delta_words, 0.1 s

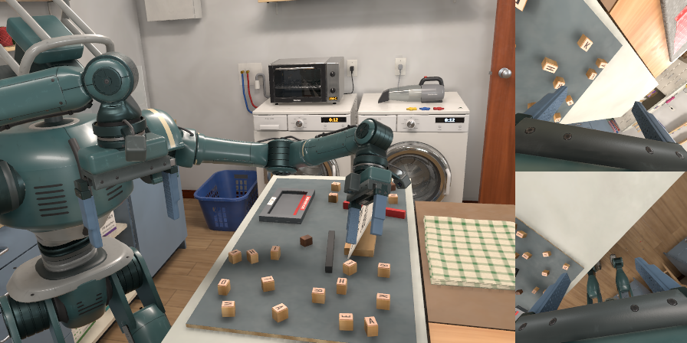R -194 282 616, 0 100 0, -77 0 -64, 110. L 177 429 828, -23 77 -60, 23 -55 -80, 110. Base. Camera 1456, -2 33 94, 100 7 0

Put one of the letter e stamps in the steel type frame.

R right 0 L left 15 down 2 near 30 tipaway 9 ccw 10 tipleft 8 B500500500
